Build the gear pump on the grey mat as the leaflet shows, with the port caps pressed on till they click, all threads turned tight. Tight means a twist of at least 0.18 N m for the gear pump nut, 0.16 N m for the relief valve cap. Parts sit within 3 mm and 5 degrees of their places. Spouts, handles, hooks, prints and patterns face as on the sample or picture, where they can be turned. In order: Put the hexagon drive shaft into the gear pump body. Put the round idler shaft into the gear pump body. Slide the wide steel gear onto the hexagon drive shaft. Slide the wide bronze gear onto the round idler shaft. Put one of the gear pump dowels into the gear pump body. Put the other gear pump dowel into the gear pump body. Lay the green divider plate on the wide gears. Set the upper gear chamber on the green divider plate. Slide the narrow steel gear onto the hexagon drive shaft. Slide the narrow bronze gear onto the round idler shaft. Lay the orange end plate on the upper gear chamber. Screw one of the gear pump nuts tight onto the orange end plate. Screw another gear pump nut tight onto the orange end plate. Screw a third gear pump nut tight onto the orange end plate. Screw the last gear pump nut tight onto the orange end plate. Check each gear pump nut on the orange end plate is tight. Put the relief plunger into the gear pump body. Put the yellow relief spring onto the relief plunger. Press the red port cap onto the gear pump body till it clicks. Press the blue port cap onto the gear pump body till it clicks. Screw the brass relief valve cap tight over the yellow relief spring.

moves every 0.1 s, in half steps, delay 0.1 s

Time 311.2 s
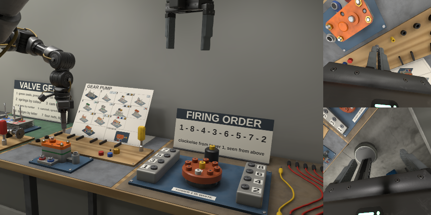C512 R514501420499600500561501421110e477433370 L395592551500600500458500591005e346499575

L573488393500478500500
L568504397498478500500
L562522407498482500500
L546542429498486500500
L532552454500490500500
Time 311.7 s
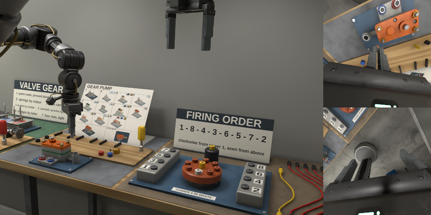C512 R515501419499600501561501421110e477433370 L412591526500600500443500582005e374496566

L514554477
L505544490
L500526498
hold
hold
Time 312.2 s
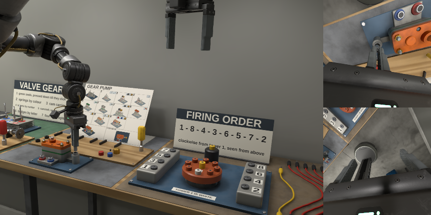C512 R514501420499600500561501421110e477433370 L416601520499600500440500580005e381505561

hold
hold
L500502502
L500506502
L500510502
L500510500
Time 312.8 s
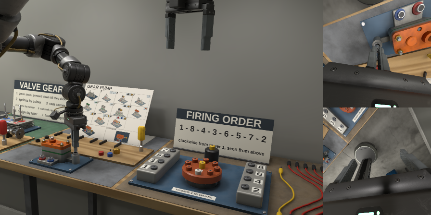C512 R514501419499600501561501421110e477433370 L416602520500600500440500580005e381506561

L500510500
L500510500
L500512498
L500512498
L500512500
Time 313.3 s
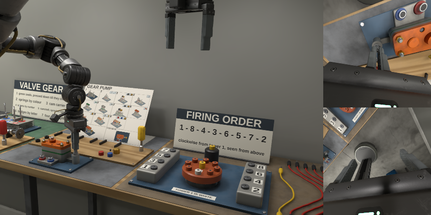C512 R514501419499600501561501421110e477433370 L416605520500600500440499580005e381508561

L500512500
L500512500
L500510500
L500506500
hold
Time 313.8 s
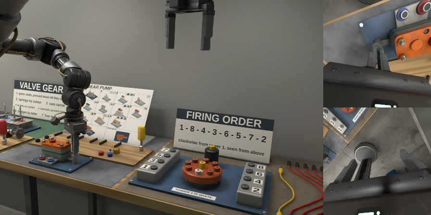C512 R514501420499600501561501421110e477433370 L416607520500600500440500580005e382510561

hold
hold
L500500500500500500510
L500500500500500500508
hold
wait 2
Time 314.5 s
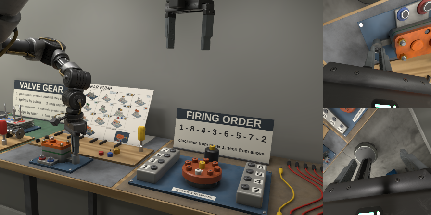C512 R514501419499600501561501421110e477433370 L416608520500600500440499580013e382510561

hold
L498492500
L498476500
L496456506500500500513e493464507
L491440513e483450515
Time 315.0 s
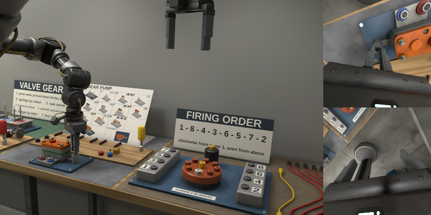C512 R514501420499600501561501421110e477433370 L416607520500600500440499580013e381509561

L477438532e464444525
L464446553
L448466576
L439488591
L432508599
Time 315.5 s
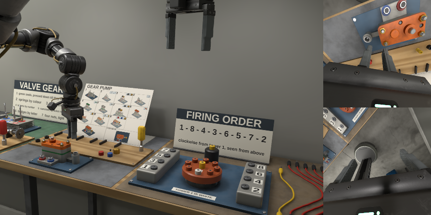C512 R515501419499600501561501421110e477433370 L410594529500600501440499580026e371498567

L432524601
L432534599e399514530
L434542597e406516519
L441546588e417520513
L448548576e431526509
